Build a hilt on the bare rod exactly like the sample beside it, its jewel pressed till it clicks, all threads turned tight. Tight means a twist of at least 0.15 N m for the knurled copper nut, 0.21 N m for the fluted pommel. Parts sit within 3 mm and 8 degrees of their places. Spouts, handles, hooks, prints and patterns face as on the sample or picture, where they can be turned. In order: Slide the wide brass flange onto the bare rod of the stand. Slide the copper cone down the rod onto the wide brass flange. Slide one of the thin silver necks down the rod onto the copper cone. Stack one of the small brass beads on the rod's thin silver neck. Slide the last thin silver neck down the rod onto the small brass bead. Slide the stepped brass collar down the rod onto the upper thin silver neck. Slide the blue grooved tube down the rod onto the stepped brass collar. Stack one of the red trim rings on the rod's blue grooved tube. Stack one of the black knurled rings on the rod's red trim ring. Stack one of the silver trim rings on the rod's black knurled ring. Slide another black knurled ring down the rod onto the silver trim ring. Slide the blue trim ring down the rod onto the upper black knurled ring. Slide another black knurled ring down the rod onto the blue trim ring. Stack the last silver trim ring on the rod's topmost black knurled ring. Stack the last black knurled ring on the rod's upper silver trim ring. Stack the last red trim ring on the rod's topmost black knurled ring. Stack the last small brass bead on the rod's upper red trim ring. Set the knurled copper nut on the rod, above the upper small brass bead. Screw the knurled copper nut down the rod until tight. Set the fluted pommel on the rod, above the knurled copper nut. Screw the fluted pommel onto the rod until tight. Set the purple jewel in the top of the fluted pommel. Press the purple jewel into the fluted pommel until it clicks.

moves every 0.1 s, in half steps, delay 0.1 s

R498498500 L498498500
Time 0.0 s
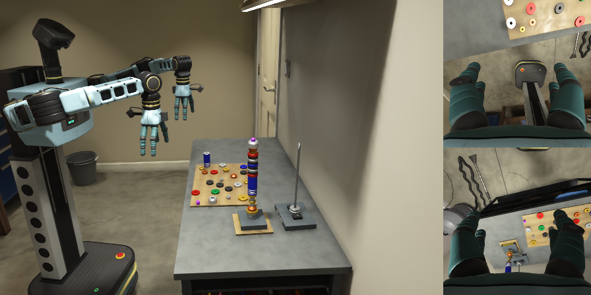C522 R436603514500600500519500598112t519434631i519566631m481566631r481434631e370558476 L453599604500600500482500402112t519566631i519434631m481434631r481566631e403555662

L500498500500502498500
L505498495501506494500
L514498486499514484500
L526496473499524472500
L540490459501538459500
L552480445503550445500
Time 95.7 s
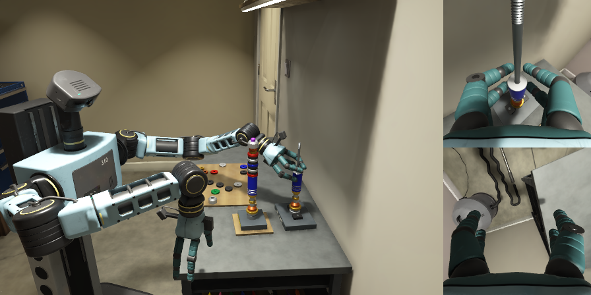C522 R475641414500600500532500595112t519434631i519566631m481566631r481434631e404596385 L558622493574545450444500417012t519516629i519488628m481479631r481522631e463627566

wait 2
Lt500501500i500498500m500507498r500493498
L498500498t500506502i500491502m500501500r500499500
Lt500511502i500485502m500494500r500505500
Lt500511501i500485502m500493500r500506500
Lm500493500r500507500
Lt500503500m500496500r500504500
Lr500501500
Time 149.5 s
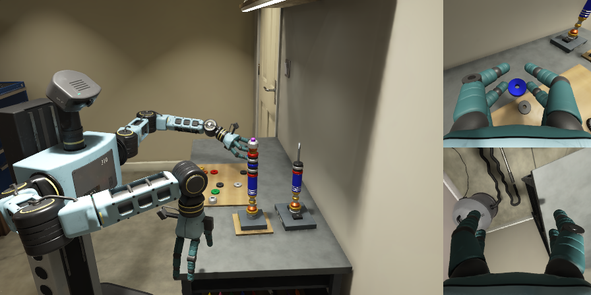C522 R475641414500600500532500595112t519434631i519566631m481566631r481434631e404596385 L527639582580540455451500413022t519519630i519481630m481477631r481524631e406611616

L536412395500508498500
L536412397500508498500
L538412397500508498500
L538412397498508498500
L536414397498508500500
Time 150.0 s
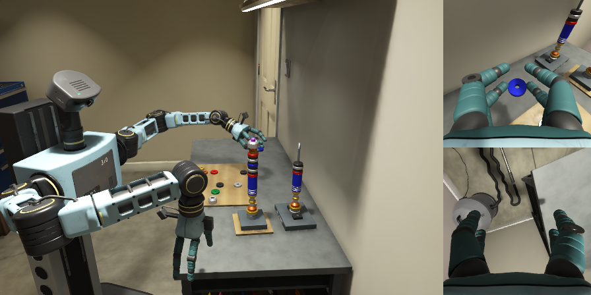C522 R475641414500600500532500595112t519434631i519566631m481566631r481434631e404596385 L535621560577540450445500416022t519519630i519481630m481477631r481524631e419611613

L536414397500508500500
L536412395500508498500
L536412395500508498500
L536412395500508498500
L536412397500508498500e585472421
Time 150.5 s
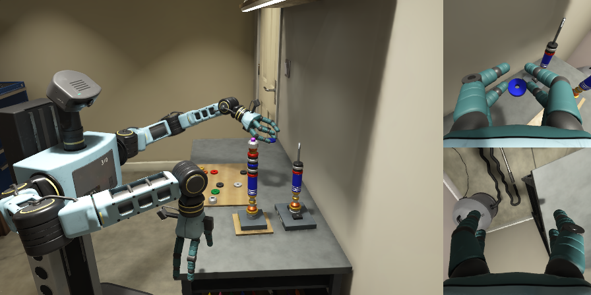C522 R475641414500600500532500595112t519434631i519566631m481566631r481434631e404596385 L543603538573540445440500420022t519519630i519481630m481477631r481524631e439612603

L536414397500508498500e581466412
L537422393500508498500e574460405
L538432386500508498500
L541452380500508498500
L543472376500508498500
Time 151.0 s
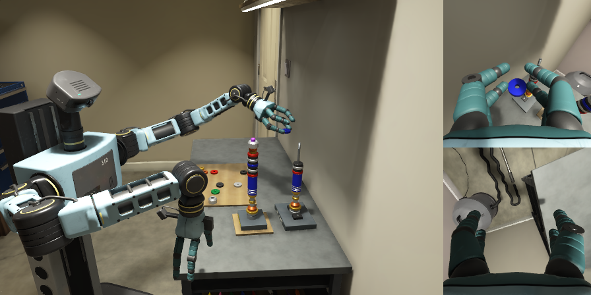C522 R475641414500600500532500595112t519434631i519566631m481566631r481434631e404596385 L552587516570540440435499424022t519519630i519481630m481477631r481524631e456605585

L543492376500508498500
L540504382500506498500
L533508405500504498500
L523506431
L512504462500502498500
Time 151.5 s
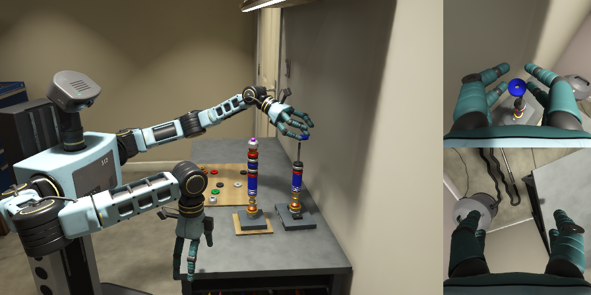C522 R475641413500600500532500595112t519434631i519566631m481566631r481434631e404596385 L561586492566540437431499428022t519519630i519481630m481477631r481524631e464600562

hold
hold
hold
hold
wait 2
L489500510
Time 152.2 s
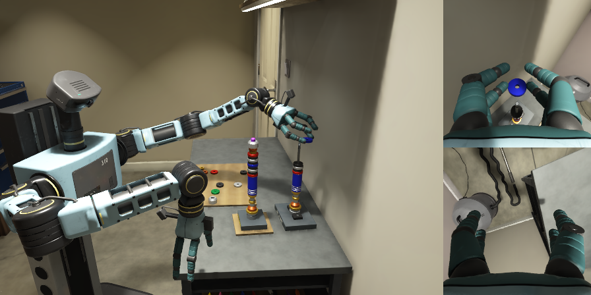C522 R475641414500600500532500595112t519434631i519566631m481566631r481434631e404596385 L562586488566539436431500428022t519519630i519481630m481477631r481524631e465599556

L481502517500500498500
L474504525
L474504525
L479506518
L485510508
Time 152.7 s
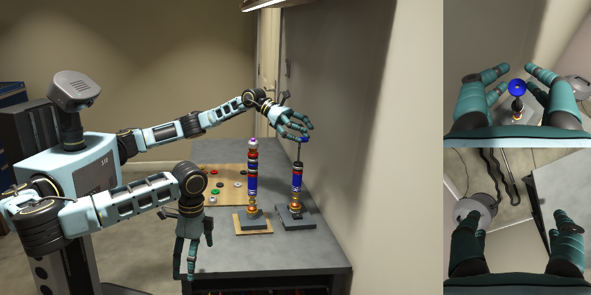C522 R475641414500600500532500595112t519434631i519566631m481566631r481434631e404596385 L559587492567539436431500428022t519519630i519481630m481477631r481524631e464601563

L492514503
L496516501
L496522501
L496530501
L498546500
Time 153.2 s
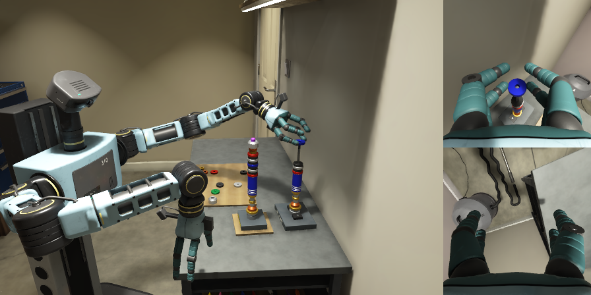C522 R475641414500600500532500595112t519434631i519566631m481566631r481434631e404596385 L558590493567539436431500428022t519519630i519481630m481477631r481524631e464603566

L498558500
L498566500
L498566500
L498554500
L498538500
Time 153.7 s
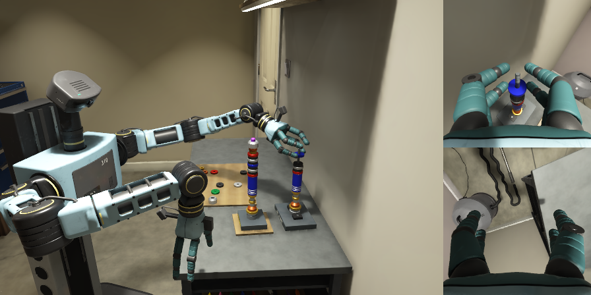C522 R475641414500600500532500595112t519434631i519566631m481566631r481434631e404596385 L558602493567539436431500428022t519519630i519481630m481477631r481524631e463609570

hold
hold
hold
hold
hold
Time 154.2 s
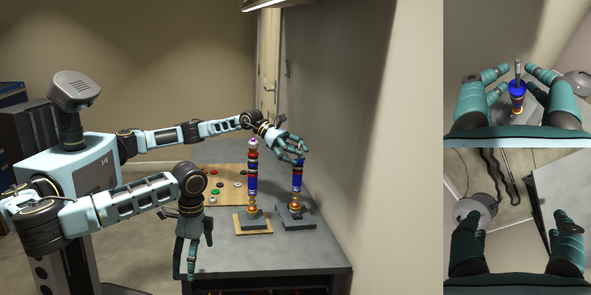C522 R474641414500600500532500595112t519434631i519566631m481566631r481434631e404596385 L558607493566539436431500428022t519519630i519481630m481477631r481524631e463611571

hold
Lt500502500i500499501m500503500r500495499
L498500500t500506500i500494501m500498500r500500499
Lt500510501i500490502m500494501r500505500
Lt500509501i500490501m500493500r500506500
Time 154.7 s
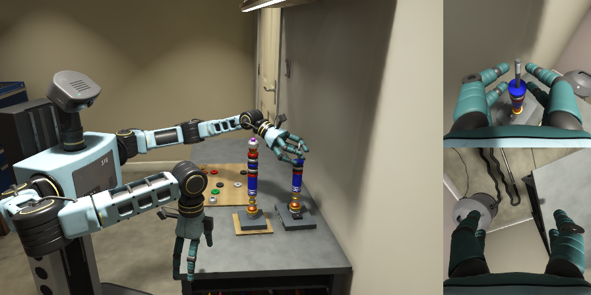C522 R475641414500600500532500595112t519434631i519566631m481566631r481434631e404596385 L558607493566539436431500428025t519521630i519480630m481476631r481525631e463611571

Lr500506500
Lr500503500
hold
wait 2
L485498510
L472498525
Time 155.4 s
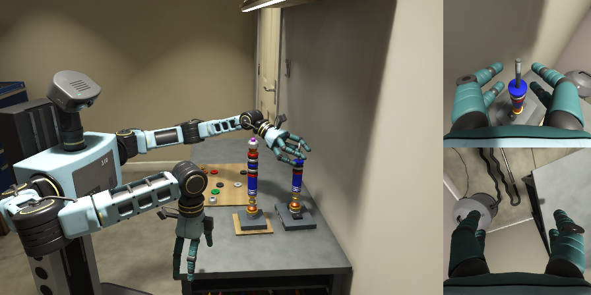C522 R475641414500600500532500595112t519434631i519566631m481566631r481434631e404596385 L558607493566539436431500428044t519530631i519470631m481469631r481531631e463611571

L451502550
L437510573500498500500
L434526592502490502500
L438542603503484504500
L447554608503478506500
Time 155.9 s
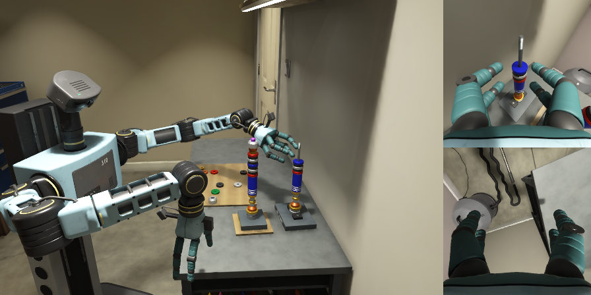C522 R475641414500600500532500595112t519434631i519566631m481566631r481434631e404596385 L549608504568538438432500426044t519530631i519470631m481469631r481531631e456613585

L451562611503476506500
L455564611503476506500
L455566613503476508500
L455564613503476506500
L455564613503474506500
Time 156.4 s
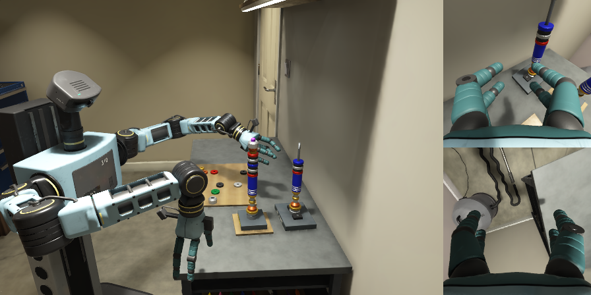C522 R475641414500600500532500595112t519434631i519566631m481566631r481434631e404596385 L539621527576542450446500416044t519530631i519470631m481469631r481531631e439614602

L457564612503474506500
L457564612503476506500
L457564612503476506500
L457564610503476506500
L457564610503474506500
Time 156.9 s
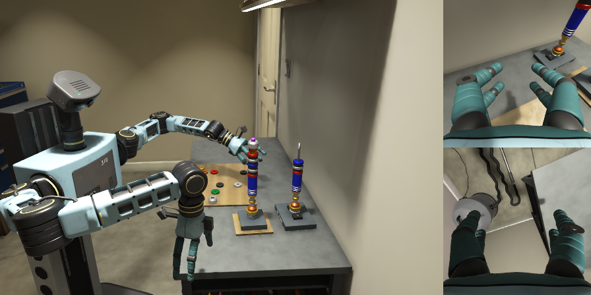C522 R475641414500600500532500595112t519434631i519566631m481566631r481434631e404596385 L531635551582545466462499408044t519530631i519470631m481469631r481531631e421611612

L457562610503474506500e430488515
L457560608503476506500
L460556602503478506500
L466546580503482506500
L477532558503486504500
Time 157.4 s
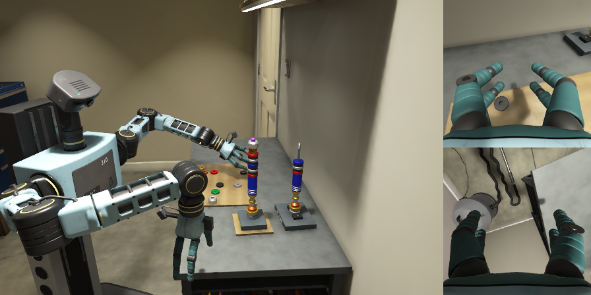C522 R475641414500600500532500595112t519434631i519566631m481566631r481434631e404596385 L522648575585548481479500402044t519530631i519470631m481469631r481531631e406608615

L487518532
hold
L497500505500498500500
hold
L498498498
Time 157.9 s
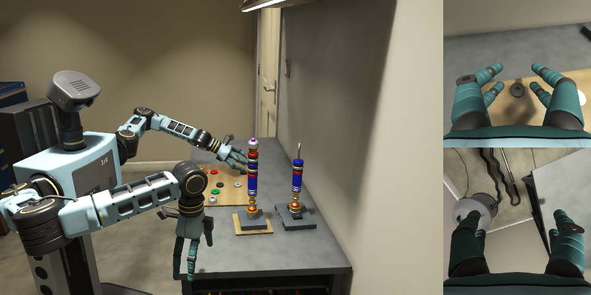C522 R475641414500600500532500595112t519434631i519566631m481566631r481434631e404596385 L519652583586550487485500401044t519530631i519470631m481469631r481531631e402607616

hold
hold
L499512496t500497500i500504500m500503500r500496500
L499524496t500495499i500507499m500506499r500494499
L499530496t500498500i500503500m500503500r500497500
L498528498t500501500i500499500m500500501r500501500
